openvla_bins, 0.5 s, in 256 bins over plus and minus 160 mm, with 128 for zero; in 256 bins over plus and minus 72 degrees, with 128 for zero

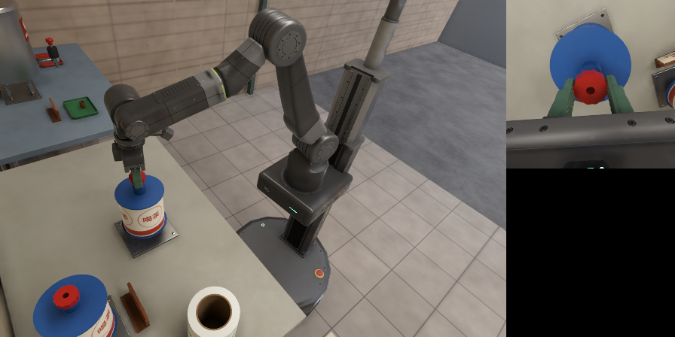R -312 24 822, -13 73 67, 33 67 -66, 40. Base. Camera 855, 14 -73 -67

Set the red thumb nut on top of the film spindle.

128 133 133 128 128 128 69 128 128 128
